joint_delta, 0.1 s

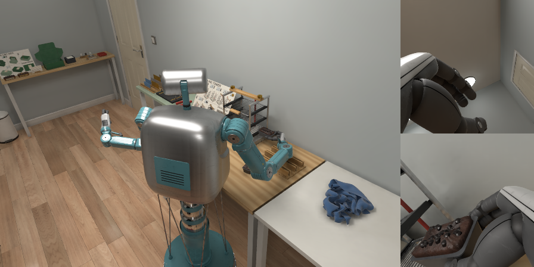R joints 19 20 12 72 97 -44 -1, 591 -308 877, 44 88 -17, 90 -44 0, 44, tips 14 14 124, 20 74 125, 4 72 125. L joints 33 14 100 92 87 -68 -87, 298 724 1035, 81 56 -18, -12 -14 -98, 28, tips 15 -25 124, 21 -68 125, 4 -68 125. Torso joints 304. Base. Camera -979 -551 1871, 77 36 -52, 38 -92 -8

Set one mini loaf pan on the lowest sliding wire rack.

R506500481510474518523485t502531492i500479494m501489497 L500500500499500500500501t500500500i500500500 B500500500
